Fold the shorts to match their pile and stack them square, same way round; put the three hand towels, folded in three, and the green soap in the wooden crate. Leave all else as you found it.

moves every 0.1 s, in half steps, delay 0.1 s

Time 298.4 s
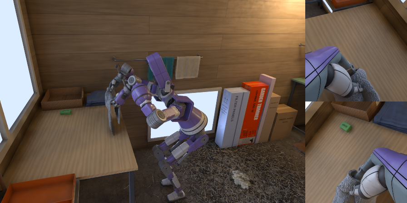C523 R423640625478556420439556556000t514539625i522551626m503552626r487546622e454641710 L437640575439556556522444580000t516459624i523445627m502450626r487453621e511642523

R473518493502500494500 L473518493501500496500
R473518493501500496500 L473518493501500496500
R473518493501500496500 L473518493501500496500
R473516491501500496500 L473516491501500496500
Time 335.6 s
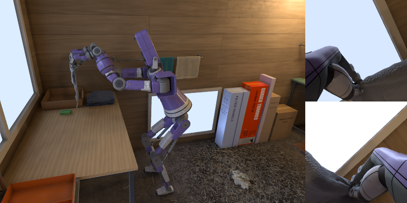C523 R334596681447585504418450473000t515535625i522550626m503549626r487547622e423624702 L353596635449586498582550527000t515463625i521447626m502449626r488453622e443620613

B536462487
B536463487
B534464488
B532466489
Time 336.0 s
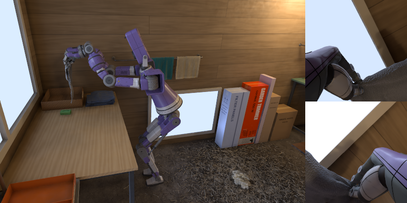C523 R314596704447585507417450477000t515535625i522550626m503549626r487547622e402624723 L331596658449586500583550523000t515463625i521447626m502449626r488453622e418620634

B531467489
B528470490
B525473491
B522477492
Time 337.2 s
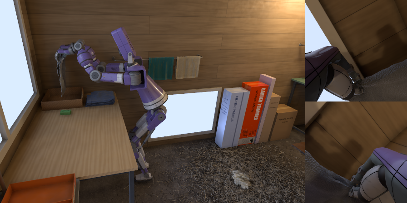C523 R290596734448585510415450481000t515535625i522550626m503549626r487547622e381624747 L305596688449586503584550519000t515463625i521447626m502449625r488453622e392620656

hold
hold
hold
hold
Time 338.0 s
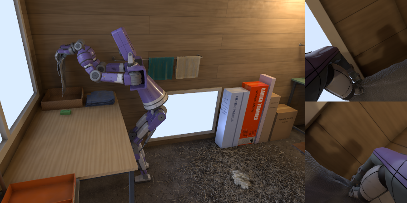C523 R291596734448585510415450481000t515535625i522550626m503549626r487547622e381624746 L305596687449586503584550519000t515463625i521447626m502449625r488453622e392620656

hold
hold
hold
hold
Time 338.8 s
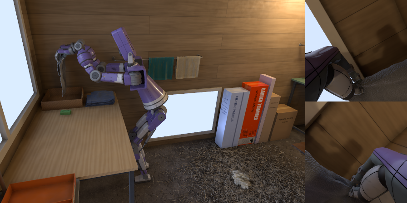C523 R291596734448585510415450481000t515535625i522550626m503549626r487547622e381624746 L305596687449586503584550519000t515463625i521447626m502449625r488453622e392620656

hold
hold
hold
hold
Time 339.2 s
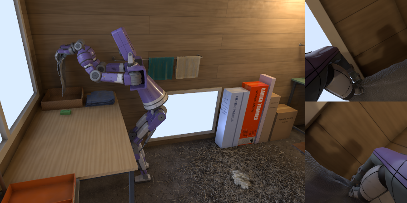C523 R291596734448585510415450481000t515535625i522550626m503549626r487547622e381624746 L305596687449586503584550519000t515463625i521447626m502449625r488453622e392620656

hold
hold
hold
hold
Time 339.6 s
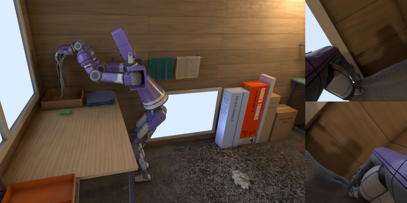C523 R291596734448585510415450481000t515535625i522550626m503549626r487547622e381624746 L305596687449586503584550519000t515463625i521447626m502449625r488453622e392620656

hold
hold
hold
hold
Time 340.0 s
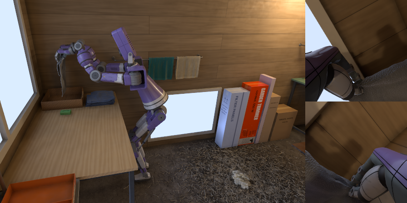C523 R291596734448585510415450481000t515535625i522550626m503549626r487547622e381624746 L305596687449586503584550519000t515463625i521447626m502449625r488453622e392620656

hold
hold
B504498499
B510494498
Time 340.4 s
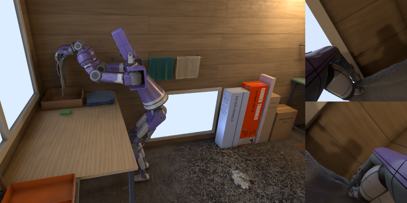C523 R291596734448585510415450481000t515535625i522550626m503549626r487547622e380624747 L305596687448586503584550519000t515463625i521447626m502449625r488453622e391620657

B513492497
B509494498
hold
hold
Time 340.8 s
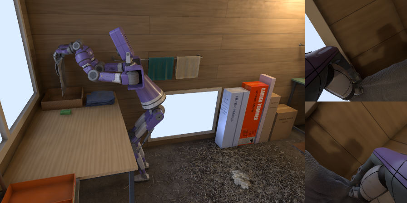C523 R285596738448585510415450482000t515535625i522550626m503549626r487547622e376624749 L299596691449586503585550518000t516463625i521447626m502450625r488453622e387620659

hold
hold
hold
hold
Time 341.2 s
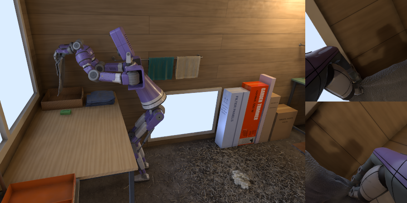C523 R287595737448585510415450482000t515535625i522550626m503549626r487547622e377624749 L301596691448586503585550518000t516463625i521447626m502450625r488453622e387620659

hold
hold
hold
hold
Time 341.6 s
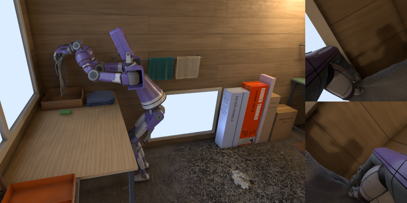C523 R287596737448585510415450482000t515535625i522550626m503549626r487547622e376624749 L301596691448586503585550518000t516463625i521447626m502450625r488453622e387620659

R500502500 L500502500
R498514499e498512499 L500514500e499518510
R498532499501500498500e496530499 L498532499e498540522
R498546499e494544500 L496544501501500498500e499554529
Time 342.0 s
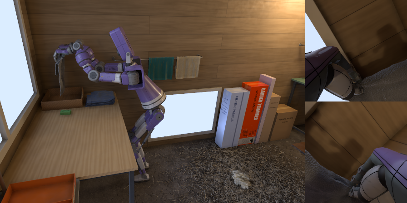C523 R286597737448585510415450482000t515535625i522550626m503549626r487547622e376626749 L300597691448586503584550518000t516463625i521447626m502450625r488453622e387622660

R500540500e494546500 L498540501e499552527
R502526501499500502500e494536500 L502528501e498544522
R504508501 L506510500499500502500e501526521
R504498501 L504498499e503510513
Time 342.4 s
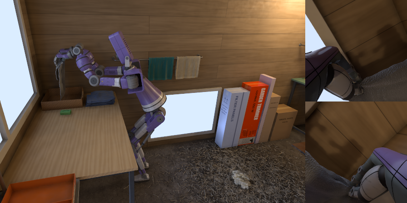C523 R286606737448585510415450482000t515535625i522550626m503549626r487547622e375635749 L300606691449586504585549518000t516463625i521447626m502450625r488453622e387633665

Le502500507
hold
hold
hold
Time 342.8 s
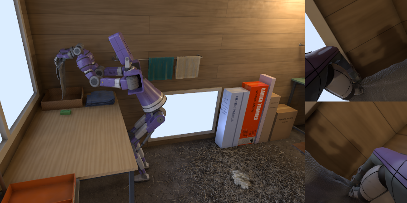C523 R287605738448585510415450482000t515535625i522550626m503549626r487547622e375635749 L300606691449586504585550518000t516463625i521447626m502450625r488453622e387634667

hold
hold
hold
hold
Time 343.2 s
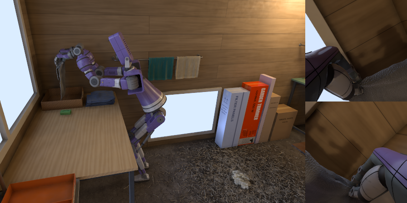C523 R286606738448585510415450482000t515535625i522550626m503549626r487547622e375635749 L300606691449586503585550518000t516463625i521447626m502450625r488453622e387634667

hold
R494502498499500502500 L496502499499500502500
R490504497e500502508 L490504497e499500489
R489508495499500502500e501502513 L486506496499500502500e496498482
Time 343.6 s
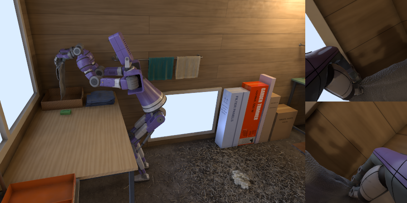C523 R286606737447584510416450482000t515535625i522550626m503549626r487547622e375636749 L300606690448585503584550518000t516463625i521447626m502450625r488453622e387634667

R488506497499500504500e501502511 L488504497499500504500e494500482
R486508496499500504500 L488506497499500504500e498504485
R486508496499500504500 L486508496499500504500e499506487
R486510496499500504500 L485510496499500504500e498504485
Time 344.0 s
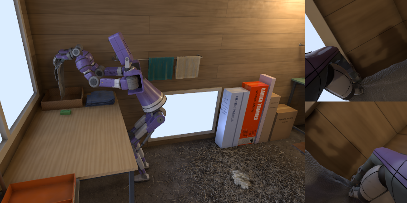C523 R283607737446583509417448482000t515535625i522550626m503549626r487547622e375636751 L297607690446584503583552518000t516463625i521447626m502450625r488453622e386634664

R486512496499502504500 L485512494499500504500e498506483
R486514496499502504500 L486510496501500504500e498504485
R489512495500500506500e502510509 L486512496501500504500e498506485
R488514497500500506500 L488514497498502506500e498510485
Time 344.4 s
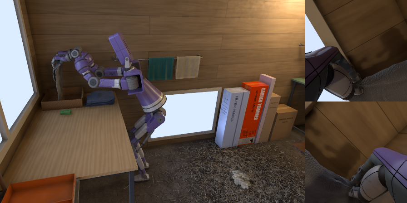C523 R280610736443582509418445483000t515535625i522550626m503549626r487547622e375638751 L294609689444583502582555518000t516463625i521447626m502449625r488453622e386635661

R488516499498500506500 L488516497e500512485
R489518495 L488518497499500504500e502514486
R491518495499500504500 L490520497498500506500e498512483
R492522498499500504500 L493520496e500514484
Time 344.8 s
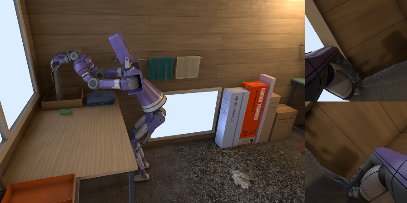C523 R277613735440580509420442483000t515535625i522550626m503549626r487547622e376641752 L291613688441581501580558517000t516462625i521447626m502449625r488453622e386637658

R494526498499500504500 L495524497e500512485
R494524498 L494526498499500502500e500514485
R496524499 L496526499e502516486
R504520501501500498500 L504520501501500498500e501508488
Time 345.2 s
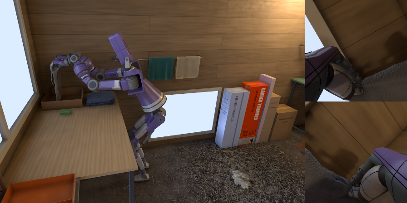C523 R276618734438578508422440483000t515535625i522550626m503549627r487547622e376645752 L290618687439579501578560516000t516462625i521447627m502449625r488453622e386640654

R514516504502500494500 L512514503502500494500e499500487
R521514506502500492500 L521514506502500492500e500502485
R527512509502500492500 L527512507502500492500e499500481
R528512510500500492500 L529512508502500492500e498494477
